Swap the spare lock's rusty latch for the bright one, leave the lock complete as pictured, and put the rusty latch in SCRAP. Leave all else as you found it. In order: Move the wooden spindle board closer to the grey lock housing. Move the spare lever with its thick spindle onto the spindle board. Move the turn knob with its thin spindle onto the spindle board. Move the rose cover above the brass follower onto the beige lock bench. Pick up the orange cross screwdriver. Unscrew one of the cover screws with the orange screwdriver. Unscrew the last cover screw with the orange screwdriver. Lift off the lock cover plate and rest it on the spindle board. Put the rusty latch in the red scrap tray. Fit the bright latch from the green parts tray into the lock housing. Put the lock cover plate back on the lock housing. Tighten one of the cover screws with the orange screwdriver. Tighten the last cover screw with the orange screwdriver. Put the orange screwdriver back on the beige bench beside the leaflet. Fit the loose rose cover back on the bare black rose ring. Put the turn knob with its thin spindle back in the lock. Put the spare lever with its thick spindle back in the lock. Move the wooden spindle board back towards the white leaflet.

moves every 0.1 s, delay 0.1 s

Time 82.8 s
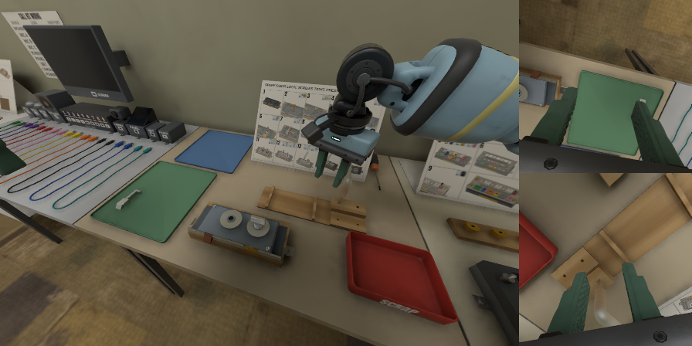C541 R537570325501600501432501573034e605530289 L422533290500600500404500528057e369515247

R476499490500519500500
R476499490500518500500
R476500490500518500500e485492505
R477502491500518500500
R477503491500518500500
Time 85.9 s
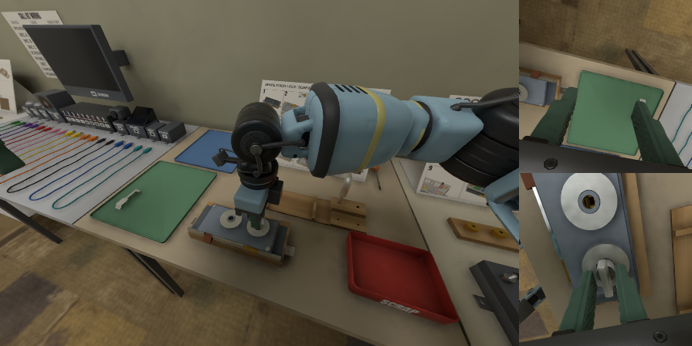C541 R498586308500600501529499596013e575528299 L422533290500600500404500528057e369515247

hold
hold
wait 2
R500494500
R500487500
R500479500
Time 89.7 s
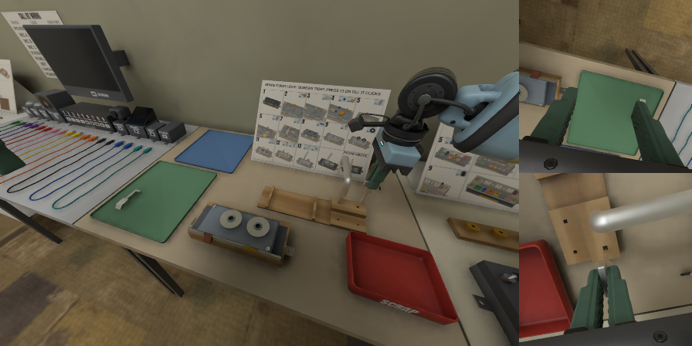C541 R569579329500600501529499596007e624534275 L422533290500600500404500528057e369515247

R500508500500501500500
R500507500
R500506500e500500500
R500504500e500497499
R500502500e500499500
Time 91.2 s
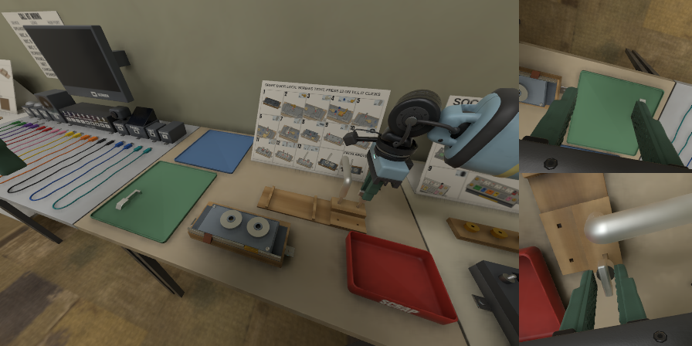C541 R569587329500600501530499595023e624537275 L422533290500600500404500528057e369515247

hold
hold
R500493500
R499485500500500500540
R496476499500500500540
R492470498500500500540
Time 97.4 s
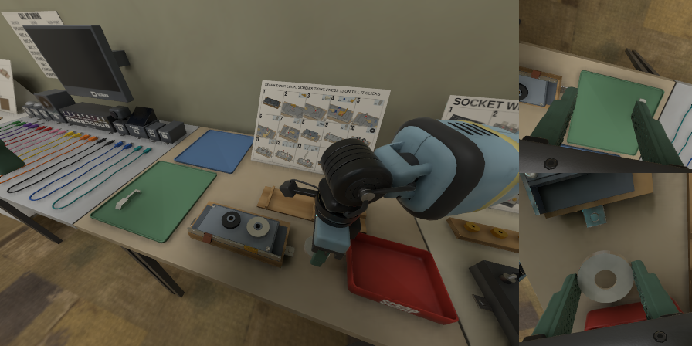C541 R531596296500600500529500596053e608534288 L422533290500600500404500528057e369515247

R503520499
R500514500
R500509500
R500506500
R500503500
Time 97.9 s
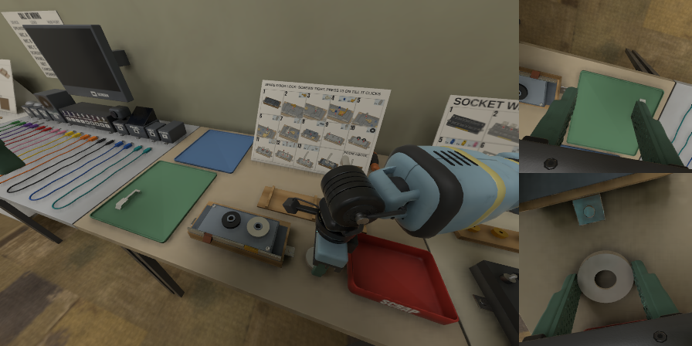C541 R533605295500600500529500596053e609539288 L422533290500600500404500528057e369515247

hold
hold
R500501500500500500515
hold
hold
hold
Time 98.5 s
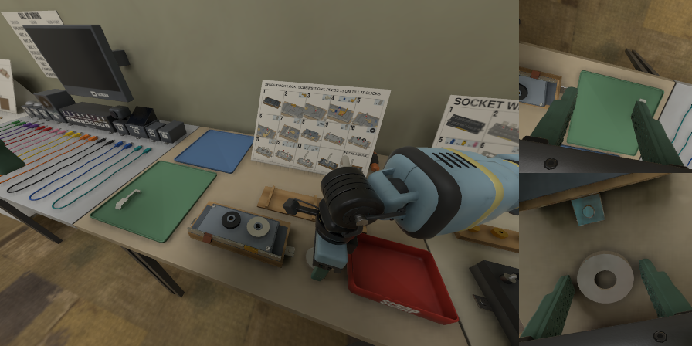C541 R533606295500600500529500596068e609540288 L422533290500600500404500528057e369515247

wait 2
R500492500
R501483501500500500512
R505476504501503501500
R511472508501507501500
R519470513502512501500e517484484 Le500500500
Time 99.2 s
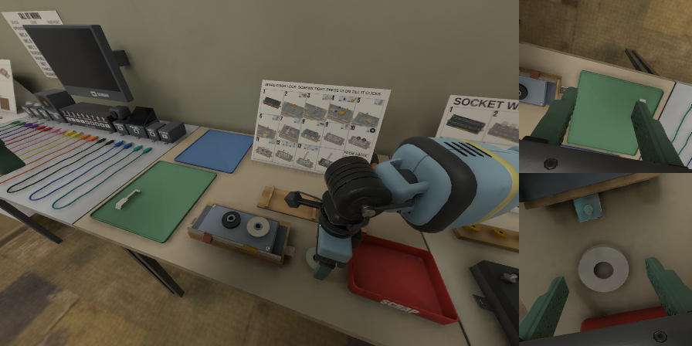C541 R533600296499600501531499595080e611537286 L422533290500600500404500528057e370515247

R526470518503516501500
R529470520504518502500
R529471521503518502500
R529473521503518502500
R529476520504518501500
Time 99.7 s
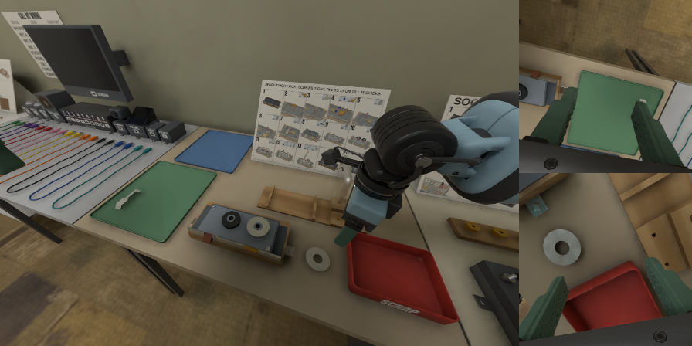C541 R547583305497600507557496582080e622531276 L422533290500600500404500528057e369515247

R529480520504518501500
R529484521504518502500e512496484
R529488521503518502500
R530492521503518501500
R530497520504518501500
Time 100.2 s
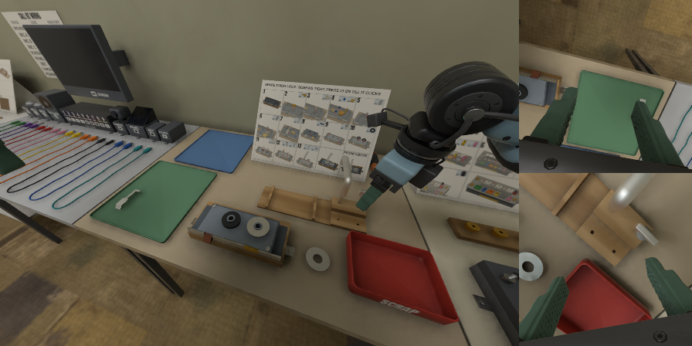C541 R562573317497599514581494558080e629529267 L422533290500600500404500528057e369515247

R530500520504518502500
R530503520504519502500
R529505521504518501500
R529507521504518501500
R530509521504518502500
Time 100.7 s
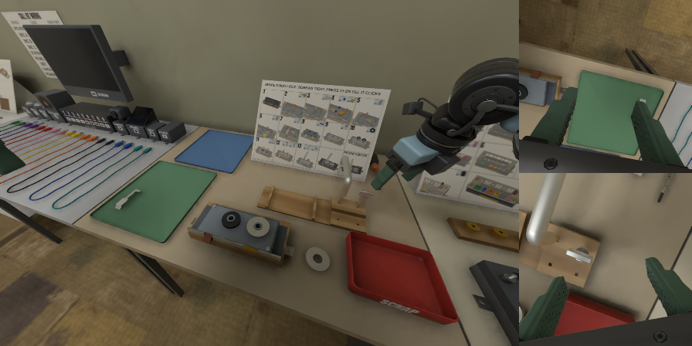C541 R579573328500598522596494526080e633532262 L422533290500600500404500528057e369515247

R531511520504518502500e504503494
R530512520504518502500
R530514523504518502500
R531516526503518502500
R531517532503516501500
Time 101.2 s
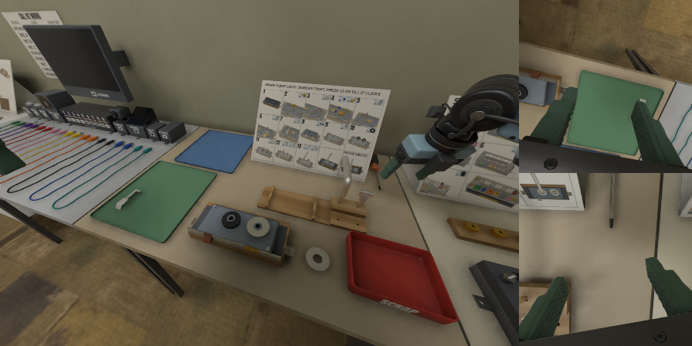C541 R595579340505596528600498492080e635535260 L422533290500600500404500528057e369515247

R529518537503513501500
R523517539502509501500
R518515540501505500500
R514514540
R511513538e476501528
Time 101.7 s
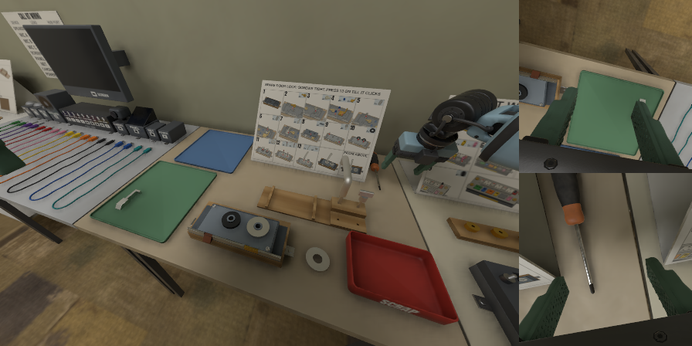C541 R609588359508595529596500471080e629538270 L422533290500600500404500528057e369515247

R508510531
R506506522
R502504511
R500501503
hold
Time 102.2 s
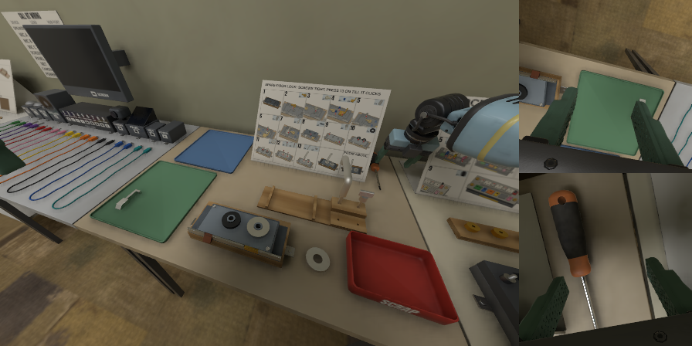C541 R613593373509595529596500471080e619540280 L422533290500600500404500528057e369515247

hold
R498505504501500500497
R497511507
R495516509500499500500
R495518510
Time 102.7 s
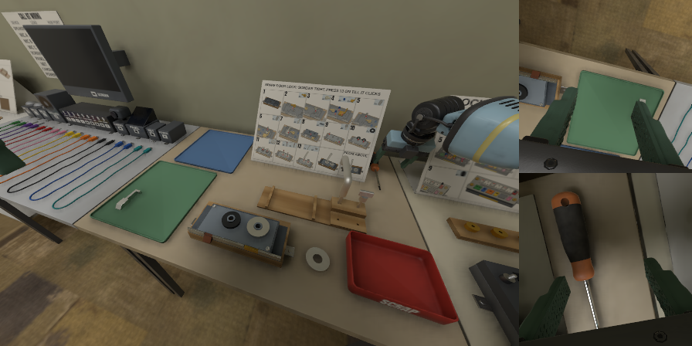C541 R612595375509595530596500471077e618541281 L422533290500600500404500528057e369515247

R496517509
R499514506
R501511504
R501509503
R500505502
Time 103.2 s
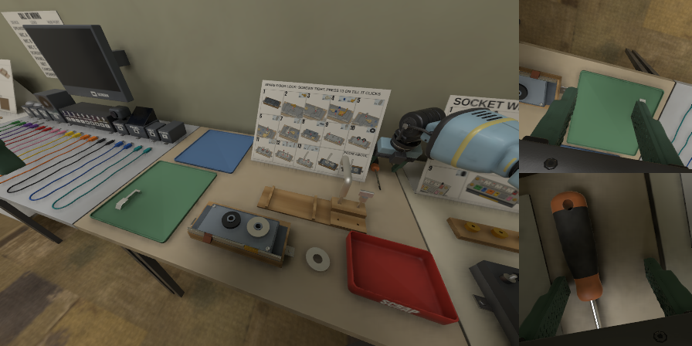C541 R611604379509595530596500472077e613545285 L422533290500600500404500528057e369515247

R500502501
hold
R500502500500500500460
R500502500500500500460
R500502500500500501460
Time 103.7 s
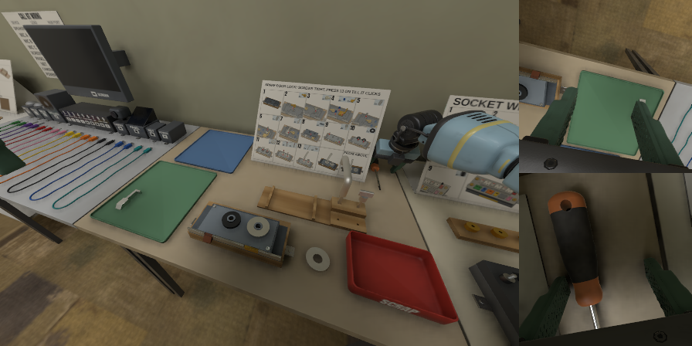C541 R611605379509595530596500472073e613546286 L422533290500600500404500528057e369515247

R498502501500500501460
R497502501500500501460
R496502501500499500470
hold
hold
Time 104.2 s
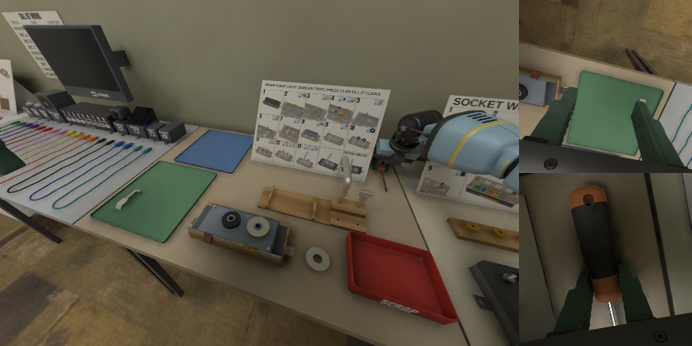C541 R612605379509595530596500472026e613546286 L422533290500600500404500528057e369515247

R499496500
R499489498
R501480491
R502474483
R500473476
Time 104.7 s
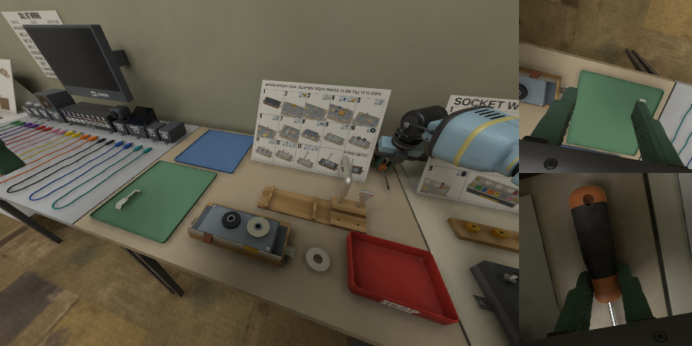C541 R611600378509595530596500472026e615543284 L422533290500600500404500528057e369515247

R496475472
R492476466
R488476462500499501500
R481477462501496502500
R475478464502493503500
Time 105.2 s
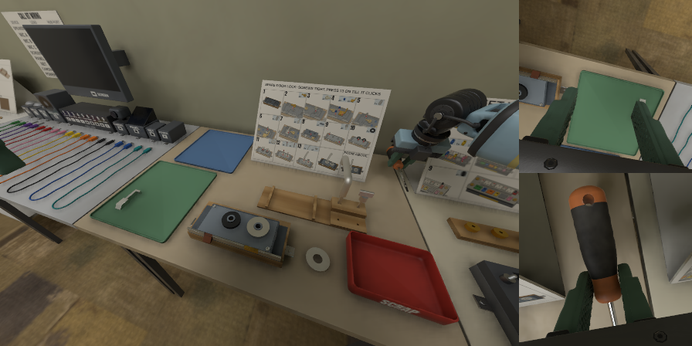C541 R609587361509595531596500472026e628538270 L422533290500600500404500528057e369515247

R469480470504488503500e514495478
R464482476505485504500e511495481
R462485482505483505500
R463488486506483505500
R464488487506483506500
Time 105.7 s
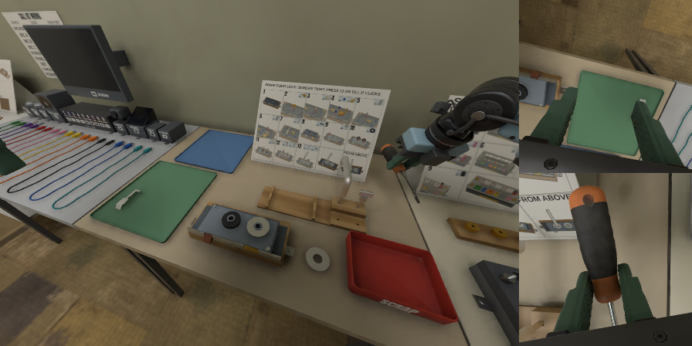C541 R592577346495592539600508495026e636536259 L422533290500600500404500528057e369515247

R464488487506482506500
R464488487506482505500
R463489487506483505500
R463488487507483505500
R464488486507483505500
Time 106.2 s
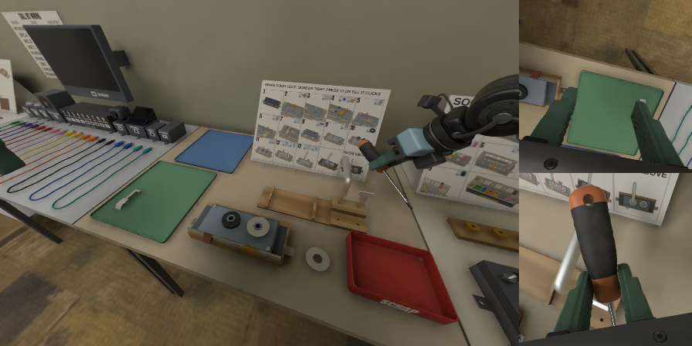C541 R574571340475586544596515525026e637537257 L422533290500600500404500528057e369515247

R464488485506483505500e500496499
R464488486506483505500
R464487486506483505500
R464487485506483505500 L501500500
R464488485506483505500 L509499502500499497500
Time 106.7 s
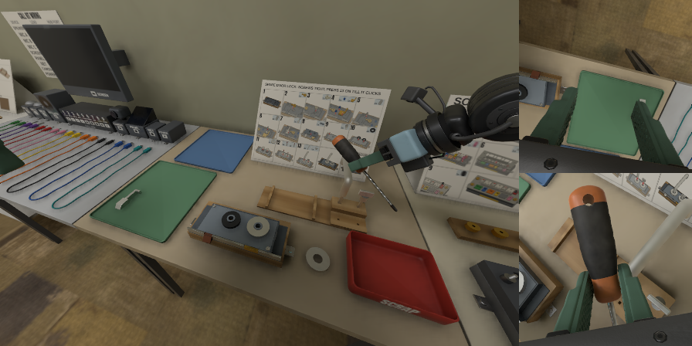C541 R552564331451577541579518559026e637536257 L422532290500600500404500528057e369515247

R464488485507483506500 L519498504499497492500
R465488485507483506500 L531497507498495488500
R465488485506483505500 L540496509498493485500e508496511
R465488485506482505500 L545494510498493483500e509495511
R465488484506482505500 L545494511498493482500e508498511
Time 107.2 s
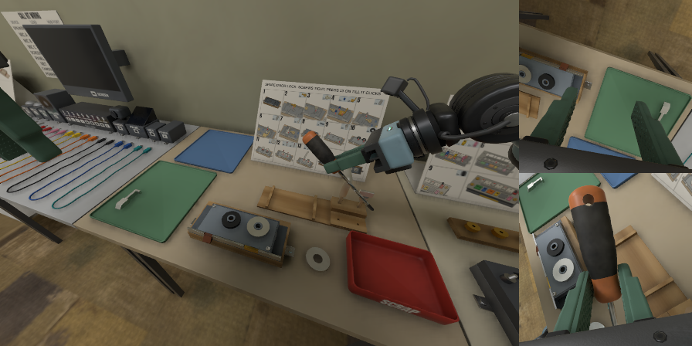C541 R533557322433567531554516582026e634536263 L434531293516599499404516521057e372514251

R466488484506483505500 L545494511498493482500
R465487484506483505500 L545493511498493482500
R465487484506483505500 L545493511498493481500
R466488484507483505500e484500519 L545493511498493481500e507502510
R466488484507483505500e482499520 L545494511498493482500
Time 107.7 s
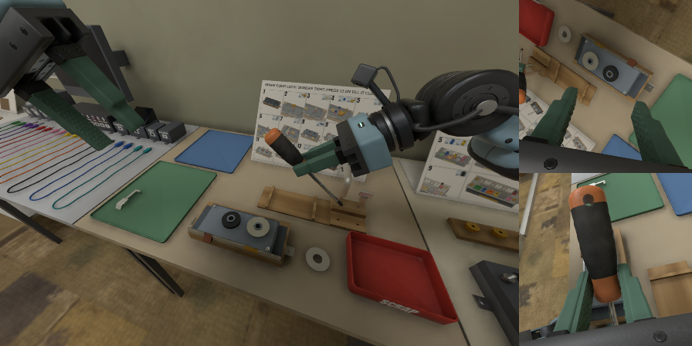C541 R514551313419558513523510597026e626537273 L459528299547588499412547508057e377514259

R468488484506484505500 L545495510499493483500
R473491486505487504500 L542502509499494486500
R481494490503490503500 L538509508499496489500
R490496495502494502500 L532515505500498494500
L525519502
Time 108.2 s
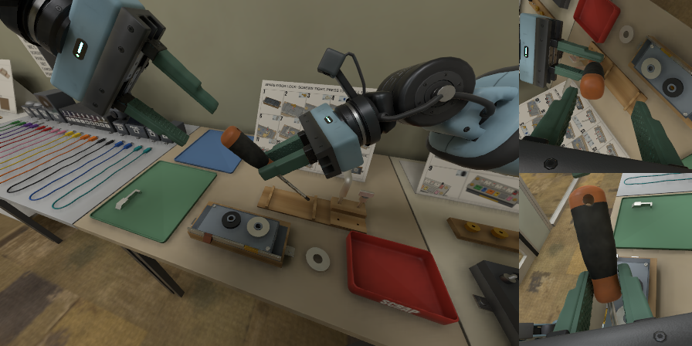C541 R498545305414551496496500600026e617538282 L482528304569572503428569497057e382516266

L521520500e508501508
L520520501500500499500e507501507
L517517501
R500500500 L513514501
L507507500
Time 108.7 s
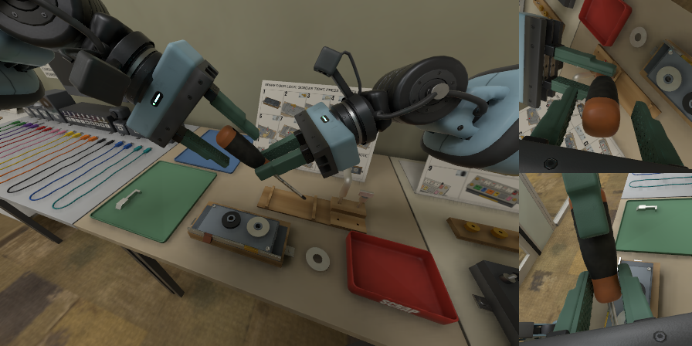C541 R498545305414550495494499600026e616538283 L494538305571571503429571496057e387518271

L502503500
hold
hold
L501499499500500500488
L502498498
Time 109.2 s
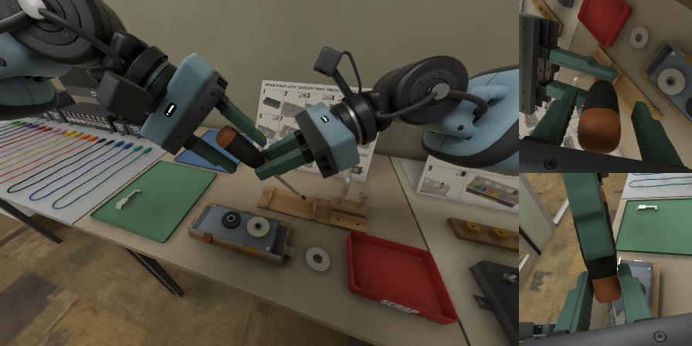C541 R498545305414550495494499600026e616538283 L495540305571571504429571496057e388518272

L503498497499500501500
L503498498499501501500
L502499499
hold
L500500500500500500460
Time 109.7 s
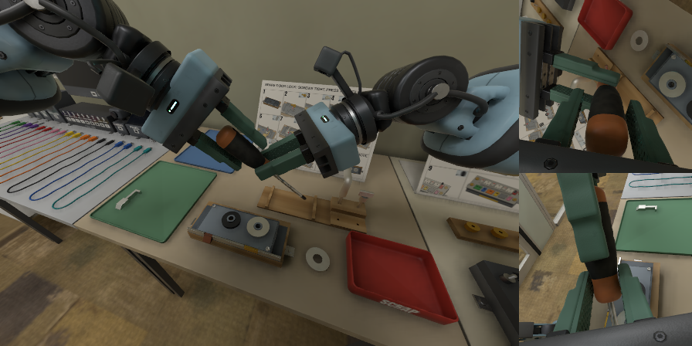C541 R498545305414550495494499600026e616538282 L497539304570571502429570496045e389517272

L500500500500500500460
L500500500500500500460
L501499500500500500471
hold
hold
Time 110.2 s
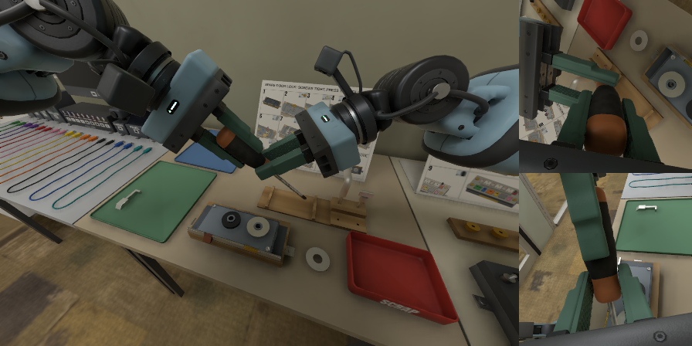C541 R498545305413550495494499600026e616538282 L497539304570572502428570496029e389517273

R499501500500500500520
hold
hold
hold
hold
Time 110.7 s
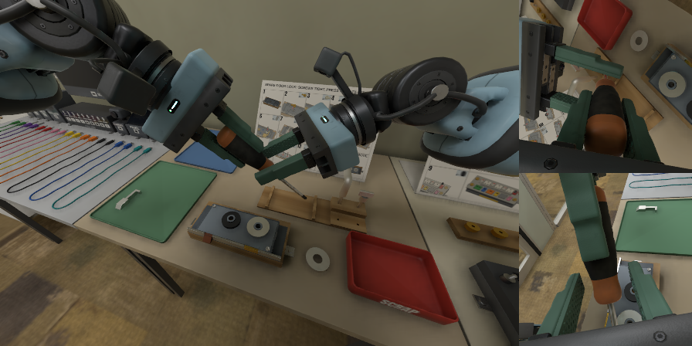C541 R498545305413550495494499600046e616538283 L497539304570572502428570496029e390517273

hold
R508495500
R516491500
R524488500501499499500
R530488499502497497500
R532494498504493494500
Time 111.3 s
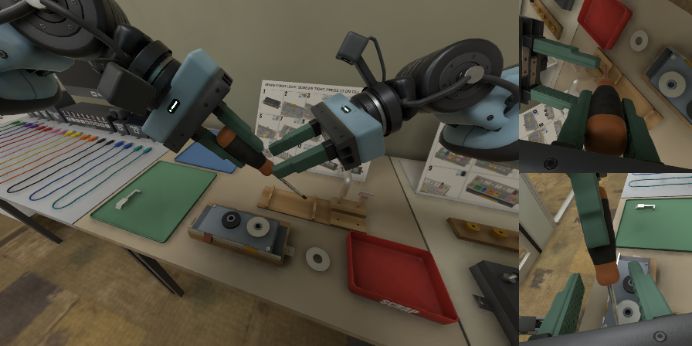C541 R505541305414551495493498600046e620538279 L497539304570572502429570496029e390517273

R531502496506489492500 L500500499
R530507495508487490500 L501503498500504504500
R529508494508486489500e505495495 L502506497500508509500
R528508494508486489500e504494496 L504510494501513515500
R528509495508487489500e503495496 L504512493502517518500e516491507
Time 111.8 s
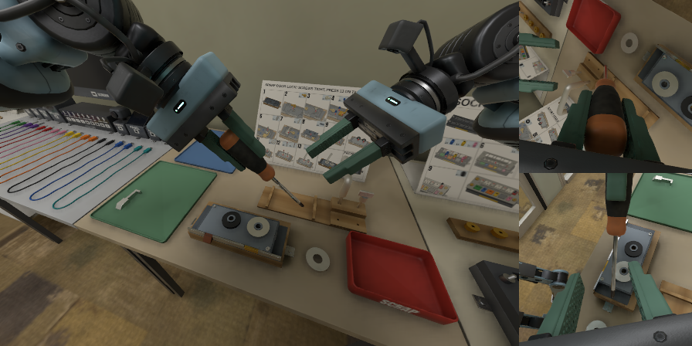C541 R522543303426565485471489595046e625538275 L497541303563578497422563502029e393516274

R529509495508487489500 L504513493504518520500
R529508495508486488500 L504512494505518521500
R529508495509486488500 L505511495506519520500
R528509496509487489500 L504512495507519519500
R528508496508487489500 L504511496509518519500
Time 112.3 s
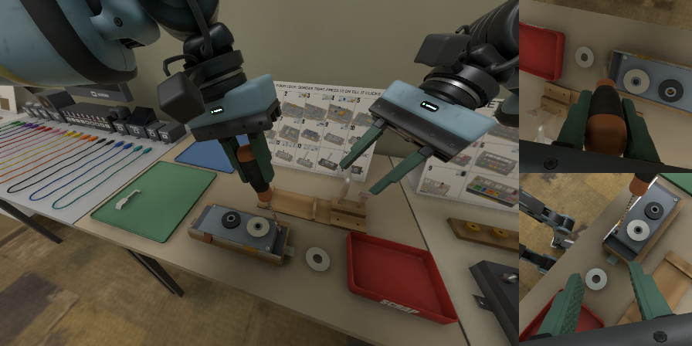C541 R538547301446582481445483582046e626536272 L499548300528595488412530536029e410509281

R529507496508487489500 L504510497510517517500
R529507496508486489500e505495493 L504508498509514513500e524488499
R528508496508486489500 L503506499507511510500e517491498
R528507496508487489500 L501503499504506506500e510494498
R529507497509487489500
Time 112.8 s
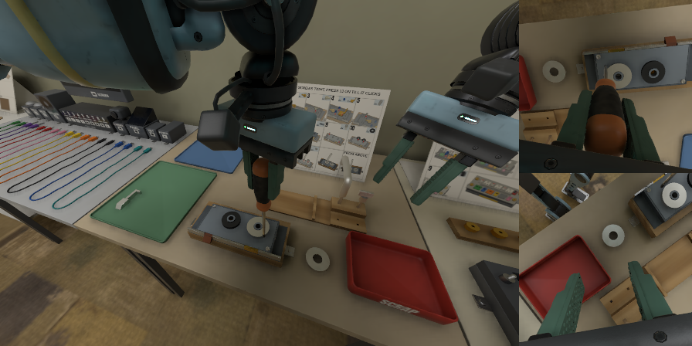C541 R554552299468593483424485563046e629534269 L501553299500600500421500561029e425503282

R529507497509487489500
R529507497508487488500
R529507498508487488500
R528506498508487489500e509496485
R524505498507489491500e509495484
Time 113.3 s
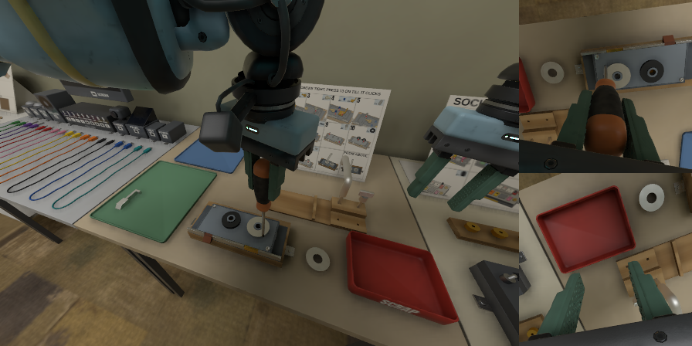C541 R569555297491599494408494540046e633535263 L501552299500600500421500561029e426503281

R519504498505491493500e507497487
R511503499503495496500
R504501500501498498500
hold
hold
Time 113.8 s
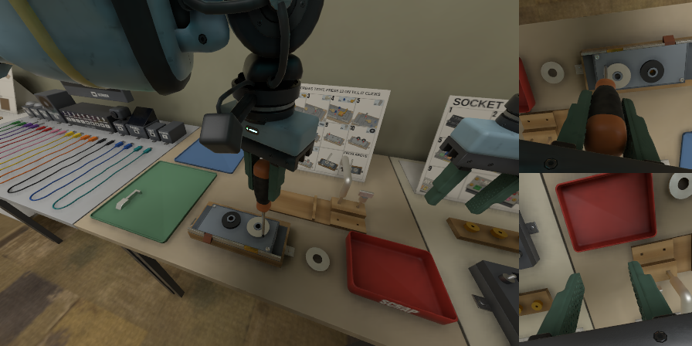C541 R576557297500600500404500529046e636534258 L501553299500600500421500561029e426503281

L502503496
L505506492
L506507491
L505506492
L503506495
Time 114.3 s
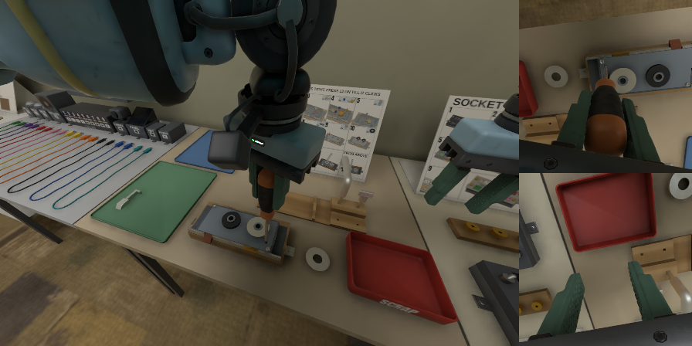C541 R576557297500600500404500529046e636534258 L503555296500600500421500561029e427503282

L501505498
L500504500
L500504500
L500504500
L500505501
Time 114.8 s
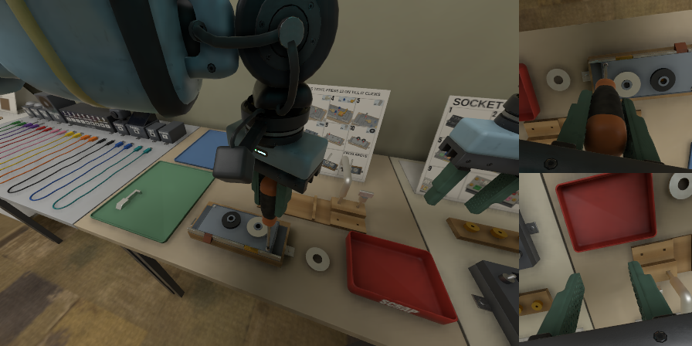C541 R576557297500600500404500529046e636534258 L503557295500600500421500561029e427504282

hold
hold
hold
L499504501501497500500
L499504501500477500500
L500504501500455500500e501486491
